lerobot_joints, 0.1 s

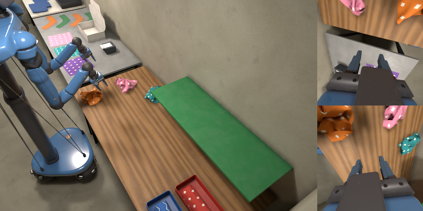R joints -9 -1 129 -3 -109 -82, 456 -165 218, 34 1 -94, 94 0 34, 52. L joints -3 4 123 -1 -108 -87, 495 197 217, 34 -1 -94, -94 0 -34, 50. Torso joints 757. Base. Camera 126 -1480 1348, 38 59 -72, 85 -52 2
{"right_j1.pos": -9.4, "right_j2.pos": -0.7, "right_j3.pos": 129.5, "right_j4.pos": -3.0, "right_j5.pos": -108.8, "right_j6.pos": -82.4, "right_grip.pos": 55, "left_j1.pos": -2.9, "left_j2.pos": 4.5, "left_j3.pos": 123.3, "left_j4.pos": -0.7, "left_j5.pos": -107.7, "left_j6.pos": -87.3, "left_grip.pos": 54, "t1.pos": 756.9, "forward.pos": 0.0, "left.pos": 0.0, "turn_left.pos": 0.0}

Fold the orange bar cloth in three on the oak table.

{"right_j1.pos": -9.3, "right_j2.pos": -0.8, "right_j3.pos": 129.6, "right_j4.pos": -3.0, "right_j5.pos": -108.9, "right_j6.pos": -82.5, "right_grip.pos": 55, "left_j1.pos": -4.3, "left_j2.pos": 1.8, "left_j3.pos": 125.2, "left_j4.pos": -1.2, "left_j5.pos": -106.5, "left_j6.pos": -81.9, "left_grip.pos": 47, "t1.pos": 757.0, "forward.pos": 0.0, "left.pos": 0.2, "turn_left.pos": 0.0}
